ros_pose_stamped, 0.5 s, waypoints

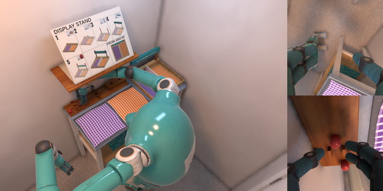R 604 -114 59, 17 22 -96, -87 50 -4, 34, tips 0 -26 145, 12 25 146, -12 25 146. L 362 343 148, -14 -6 -99, 99 -1 -14, 60, tips 0 39 146, 12 -38 146, -12 -38 146. Base. Camera -100 565 1270, 21 -60 -77, -90 -42 8
right_pose: {position: {x: 0.6036, y: -0.1138, z: 0.0587}, orientation: {x: -0.499, y: 0.855, z: 0.051, w: 0.131}}
right_gripper: {position: 0.0343}
right_thumb: {thumb_x: 0.0000, thumb_y: -0.0264, thumb_z: 0.1452}
right_index: {index_x: 0.0115, index_y: 0.0246, index_z: 0.1464}
right_middle: {middle_x: -0.0115, middle_y: 0.0252, middle_z: 0.1462}
left_pose: {position: {x: 0.3622, y: 0.3425, z: 0.1479}, orientation: {x: -0.708, y: -0.702, z: 0.069, w: 0.029}}
left_gripper: {position: 0.0600}
left_thumb: {thumb_x: 0.0000, thumb_y: 0.0391, thumb_z: 0.1456}
left_index: {index_x: 0.0115, index_y: -0.0380, index_z: 0.1464}
left_middle: {middle_x: -0.0115, middle_y: -0.0380, middle_z: 0.1464}
base: {forward: 0.0000, left: 0.0000, turn_left: 0.000}

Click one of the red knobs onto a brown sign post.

right_pose: {position: {x: 0.6035, y: -0.1154, z: 0.0335}, orientation: {x: -0.499, y: 0.855, z: 0.051, w: 0.132}}
right_thumb: {thumb_x: 0.0000, thumb_y: -0.0265, thumb_z: 0.1451}
right_index: {index_x: 0.0115, index_y: 0.0245, index_z: 0.1463}
right_middle: {middle_x: -0.0115, middle_y: 0.0253, middle_z: 0.1462}
left_pose: {position: {x: 0.3622, y: 0.3425, z: 0.1475}, orientation: {x: -0.708, y: -0.702, z: 0.070, w: 0.029}}
left_gripper: {position: 0.0606}
left_thumb: {thumb_x: 0.0000, thumb_y: 0.0394, thumb_z: 0.1456}
left_index: {index_x: 0.0115, index_y: -0.0384, index_z: 0.1465}
left_middle: {middle_x: -0.0115, middle_y: -0.0384, middle_z: 0.1465}
base: {forward: 0.0000, left: -0.0001, turn_left: 0.000}
